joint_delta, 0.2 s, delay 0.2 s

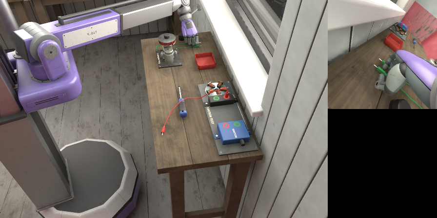R joints -23 80 296 -35 -95 126, 781 178 -3, 14 -2 -99, -15 -99 0, 4, tips 18 31 104, 18 64 105, 6 36 87, -9 31 78, -19 33 71. Torso joints 630. Camera 175 -1084 950, 21 66 -72, 93 -36 -6

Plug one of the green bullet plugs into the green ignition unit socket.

R499499500500501501496t500504500i500496499m500500500r500500500l500500501
